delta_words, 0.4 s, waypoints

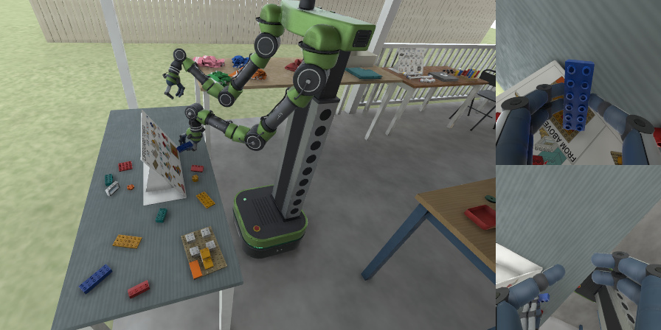R -389 658 1364, 0 100 0, 53 0 85, 30, tips 0 -24 130, 12 23 131, -12 23 130. L -285 810 1086, -50 84 20, 67 52 -53, 25, tips 0 19 144, 12 -23 146, -12 -23 146. Base. Camera 879, 5 65 76, 100 -8 0

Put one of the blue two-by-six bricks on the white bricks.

R up 1 near 1 open 1t500500500i500500500m500500500 L right 13 up 9 near 53 tipaway 21 ccw 44 tipright 6 close 15t500471486i500527488m500528488 B500500499
